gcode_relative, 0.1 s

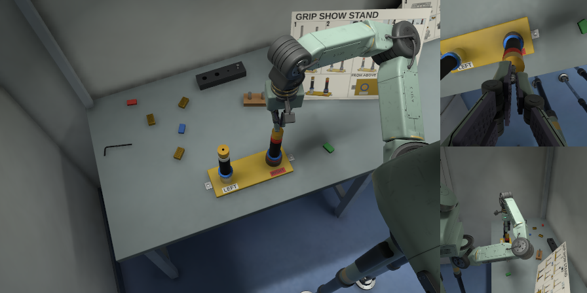R 493 210 1057, 0 0 -100, -26 -97 0, 4. Base. Camera 34 483 1893, 47 -11 -88, -33 -94 -6

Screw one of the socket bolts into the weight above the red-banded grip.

G91 G1 X0.4 Y-0.6 Z-0.3 A0.1 B0.1 C3.7 S0.4
